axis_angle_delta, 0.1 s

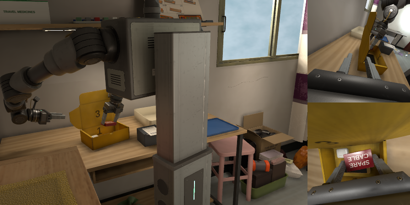R 519 -31 99, 28 21 -94, 13 -97 -19, 77. L 601 214 171, -1 -97 -25, -100 0 2, 38. Base. Camera -725 619 593, 75 -60 -27, -63 -78 -3

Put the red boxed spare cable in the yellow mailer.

right position: 1.0 0.2 -2.7; rotation: -0.80 -0.09 -0.60 5.9; gripper: 7.5
left position: 0.0 0.0 0.0
